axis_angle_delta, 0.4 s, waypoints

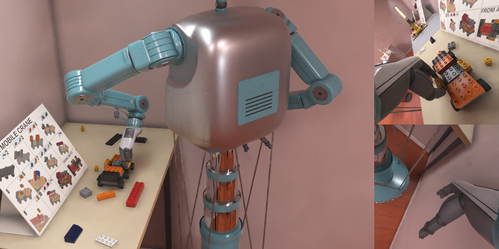R 93 -275 -12, -28 -30 -91, 87 33 -38, 96, tips 15 -12 123, 21 106 124, 4 106 125. L 215 283 59, 1 1 -100, 68 -73 0, 14, tips 15 -26 124, 15 -67 125, 6 -44 63. Base. Camera -1142 999 982, 72 -53 -45, -59 -80 -1

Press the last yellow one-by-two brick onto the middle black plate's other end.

right position: 0.0 0.0 0.0; thumb: 0.0 0.0 0.0; index: 0.0 0.0 0.0
left position: -0.1 0.0 -0.3; gripper: 0.0; thumb: 0.1 -1.7 -0.5; index: 0.2 1.6 -0.5; middle: 0.0 0.0 0.0
base: 0.0 0.0 0.0
